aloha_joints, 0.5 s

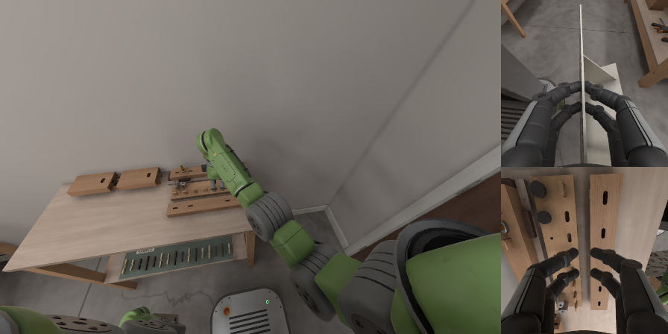R joints -27 22 58 25 135 129 -18, 567 54 971, 2 4 -100, -100 2 -1, 17, tips 19 -16 147, 18 16 146, -18 16 147, -18 -16 147. L joints 70 -4 2 50 110 92 19, -27 387 593, -73 -7 -68, -8 100 -1, 0, tips 19 3 145, 18 -9 145, -18 -9 145, -18 3 144. Torso joints 747. Base. Camera 110 -11 1591, 65 -12 -75, -17 -98 0
[1.216, -0.071, 0.035, 0.868, 1.914, 1.609, 0.324, 0.00, 0.019, 0.003, 0.145, 0.018, -0.009, 0.145, -0.018, -0.009, 0.145, -0.018, 0.003, 0.144, -0.464, 0.375, 1.010, 0.440, 2.361, 2.249, -0.317, 0.13, 0.019, -0.016, 0.147, 0.018, 0.016, 0.146, -0.018, 0.016, 0.147, -0.018, -0.016, 0.147, 0.747, 0.000, 0.000, 0.000]

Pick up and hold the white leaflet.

[1.151, -0.110, -0.047, 0.825, 1.952, 1.374, 0.486, 0.00, 0.019, -0.023, 0.127, 0.018, 0.028, 0.119, -0.018, 0.029, 0.119, -0.018, -0.028, 0.122, -0.465, 0.378, 1.007, 0.439, 2.361, 2.248, -0.316, 0.13, 0.019, -0.016, 0.147, 0.018, 0.016, 0.146, -0.018, 0.017, 0.146, -0.018, -0.016, 0.147, 0.747, 0.000, 0.000, 0.000]
